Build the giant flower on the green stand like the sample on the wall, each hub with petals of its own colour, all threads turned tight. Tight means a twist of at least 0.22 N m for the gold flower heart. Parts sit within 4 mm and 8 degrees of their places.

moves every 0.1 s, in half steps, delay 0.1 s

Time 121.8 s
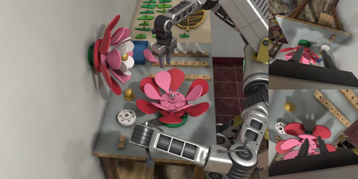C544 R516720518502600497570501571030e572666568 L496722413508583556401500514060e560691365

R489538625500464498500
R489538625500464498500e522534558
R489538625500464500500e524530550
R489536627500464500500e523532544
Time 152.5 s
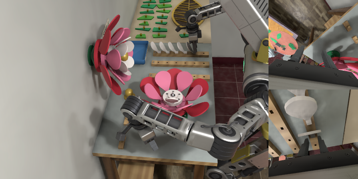C544 R565763599514599498514500599030e628698610 L497723410522597509463500593060e550680376

R500522498
R500518500
R500512500
R500506500500500500479
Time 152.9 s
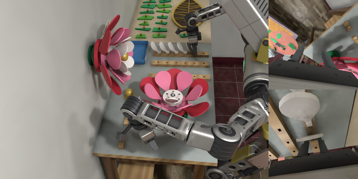C544 R565767599515599497513501599030e627698610 L497723410522597509463500593060e550680376

hold
hold
hold
R500498500
R498484500500500502495
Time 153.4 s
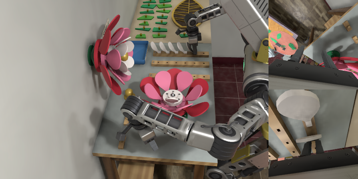C544 R565768599515599497513501599014e627698610 L497723410522597509463500593060e550680376

R498466502
R496452501
R496444499500498500500
R494440489500492500500
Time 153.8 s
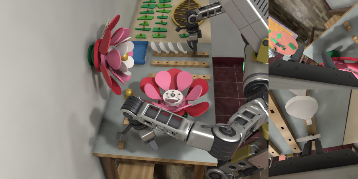C544 R564760599514599497513501599013e628697610 L497723410522597509463500593060e550680376

R488438471500486500500
R474442439502484500500
R462448410500486500500e442458492
R456454392500488500500e424448484
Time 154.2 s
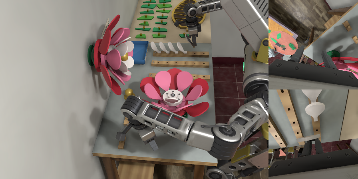C544 R561747589514599500504500600013e621691609 L497723410522597509463500593060e550680376

R453456387500488502500
R453458387500488502500
R455458388498488502500
R453458387498488502500e414454453
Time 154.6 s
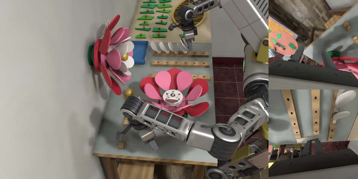C544 R551738565513599501494500600013e603681602 L497723410522597509463500593060e550680376

R453458387500488502500e412454442
R453458387500488502500e414458432
R453460387500486500500e420464425
R453458387500486502500e426468418
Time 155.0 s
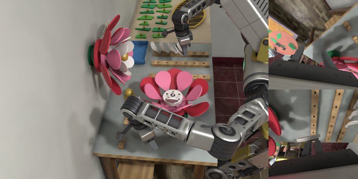C544 R541729541513599502485500599013e584672588 L497723410522597509463500593060e550680376

R455458388500488502500e431472411
R455458388498488502500e438476407
R453458387498488502500e444478398
R453458387500488502500
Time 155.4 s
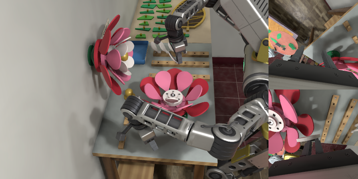C544 R532720516512599503476500597013e571667567 L497723410522597509463500593060e550680376

R453460387500488502500
R453464387500486502500
R454472390500486502500e475504370
R461496404500490502500
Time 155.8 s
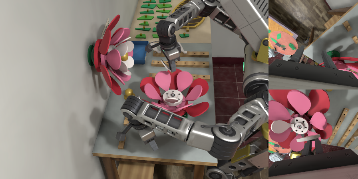C544 R522712492512599504466500594013e563666540 L497723410522597509463500593060e550680376

R467526423499492504500
R479564457
R491586486
R498578500500500500500e487526514
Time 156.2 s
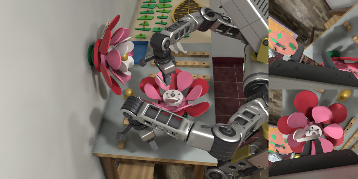C544 R517720478510599504462500592013e559674530 L497723410522597509463500593060e550680376

R500556502 L500500500
R500532500
R500516500
R500506500
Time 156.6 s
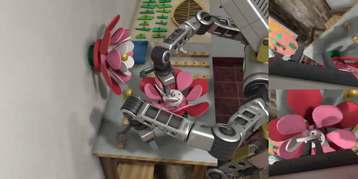C544 R517730478510599504462500592013e558676531 L497723410522597509463500593060e550680376

hold
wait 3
R500502502
R500506502
R500510500
